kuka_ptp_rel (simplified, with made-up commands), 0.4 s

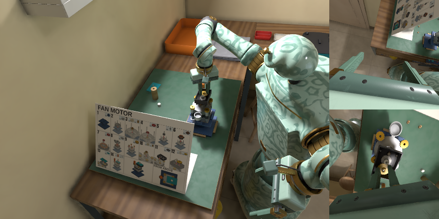R joints 136 50 -93 125 -101 117 -54, 398 -191 1022, 0 0 -100, 100 1 0, 21. L joints 140 83 -75 122 -108 124 -26, 401 340 1135, 43 -26 -86, -50 -87 1, 110. Torso joints 202. Base. Camera 617 565 1728, -3 -70 -72, -98 15 -11

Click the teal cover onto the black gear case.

R: PTP_REL {A1 3.36, A2 0.05, A3 -0.22, A4 -3.72, A5 0.63, A6 3.94, A7 -4.72}
L: PTP_REL {A1 -0.01, A2 -0.08, A3 -0.01, A4 0.01, A5 0.00, A6 -0.03, A7 0.08}
